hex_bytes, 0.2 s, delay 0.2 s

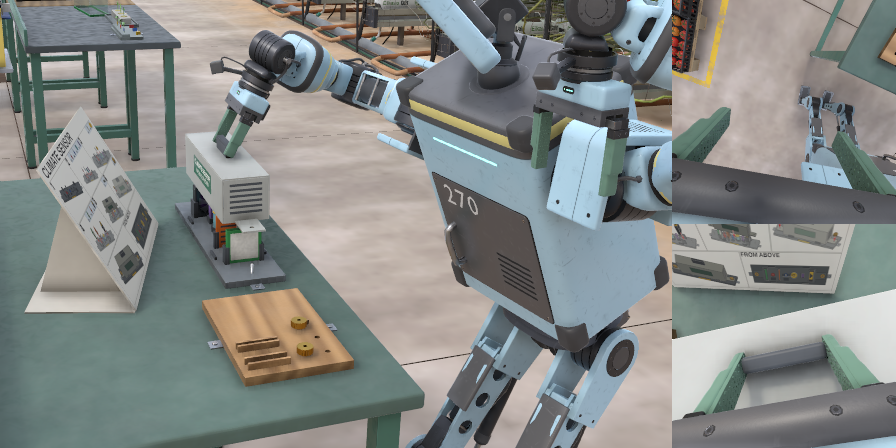R -206 540 1808, -44 88 -16, -36 -1 93, 79. L 310 352 1109, 0 100 0, -51 0 86, 110. Base. Camera 754, 1 36 93, 100 -4 0

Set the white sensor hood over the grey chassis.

7917FD8DE8008008005D9800800800800800800000800800800
